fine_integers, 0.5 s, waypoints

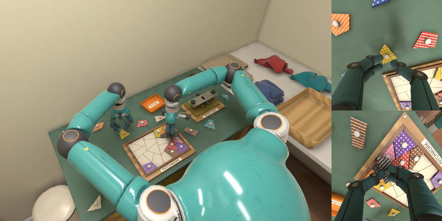R 421 -57 67, -4 3 -100, -69 73 5, 4, tips 0 -12 144, 12 10 145, -12 9 146. L 584 126 61, 2 5 -100, -37 -93 -5, 16, tips 0 17 145, 12 -16 147, -12 -16 146. Base. Camera -82 312 882, 57 -38 -73, -56 -83 -1
42117,-5677,6747,11532,-28940,-648,448,0,-1220,14434,1152,973,14544,-1152,902,14587,58440,12622,6050,-30322,5865,-99,1556,0,1670,14537,1152,-1579,14675,-1151,-1612,14631,0,0,0

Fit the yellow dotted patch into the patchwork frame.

43117,-1111,4530,11794,-28855,-775,0,0,-826,14328,1152,677,14444,-1152,512,14395,58395,12637,6083,-30324,5837,-126,1569,0,1660,14549,1151,-1551,14668,-1152,-1536,14622,-4,3,0
